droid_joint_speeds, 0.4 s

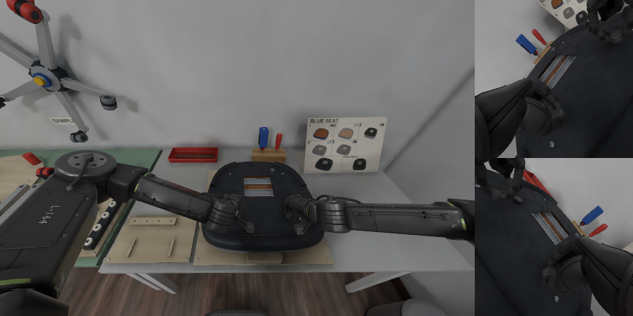R joints 90 64 -122 132 24 -50 78, 424 -188 910, 3 2 -100, 95 31 4, 14, tips 13 27 104, 19 53 105, 6 54 105, -8 33 52, -17 33 46. L joints 85 25 -113 122 30 -71 97, 427 -2 911, 3 -1 -100, -95 31 -3, 13, tips 13 -27 104, 21 -53 105, 6 -54 105, -8 -34 51, -17 -33 46. Torso joints 766. Base. Head 0 42. Camera 138 -1 1443, 74 0 -67, 0 -100 0

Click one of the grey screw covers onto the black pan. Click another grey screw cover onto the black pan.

[0.11, 0.32, -0.08, -0.04, 0.16, 0.24, -0.35, 1.00, 0.000, 0.000, 0.000, 0.000, 0.000, 0.000, 0.000, 0.000, 0.000, 0.000, 0.000, -0.004, -0.001, 0.000, -0.002, 0.07, 0.32, -0.10, 0.21, -0.08, 0.10, -0.05, 1.00, 0.000, 0.000, 0.000, 0.000, 0.000, 0.000, 0.000, 0.000, 0.000, 0.000, 0.000, -0.004, -0.001, 0.000, -0.004, 0.002, 0.000, 0.000, 0.000, 0.00, 0.00]
